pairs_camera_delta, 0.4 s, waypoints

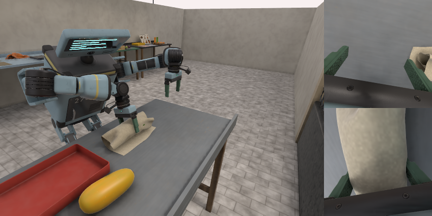R -159 108 914, 21 95 25, -79 2 61, 83. L 63 -94 1075, -3 91 42, -57 33 -75, 110. Base. Camera 541, 3 -91 -42

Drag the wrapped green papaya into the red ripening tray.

R: position x=+13 y=-61 z=-61 rotation rx=-0.2 ry=-0.2 rz=-0.8 grip=-10 | L: position x=+0 y=+0 z=+0 | base forward=+0 left=+0 turn_left=+0.0
